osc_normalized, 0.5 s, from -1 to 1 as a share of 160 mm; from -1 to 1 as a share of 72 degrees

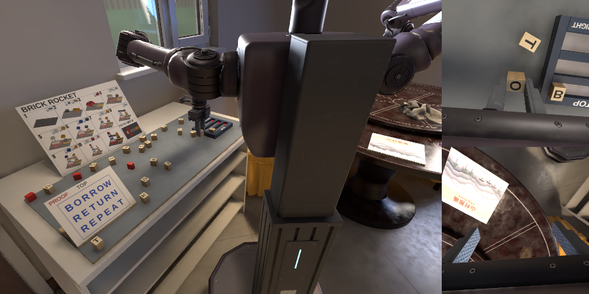R 399 -466 279, 0 0 -100, 0 100 0, 110. L 457 277 64, 0 0 -100, 84 -55 0, 25. Base. Camera -506 201 582, 84 -2 -53, -3 -100 -1

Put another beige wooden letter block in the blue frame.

[0.000, 0.000, 0.000, 0.000, 0.000, 0.000, -1.00, 0.135, -0.129, 0.111, 0.001, -0.002, 0.418, 1.00, 0.000, 0.000, 0.000]
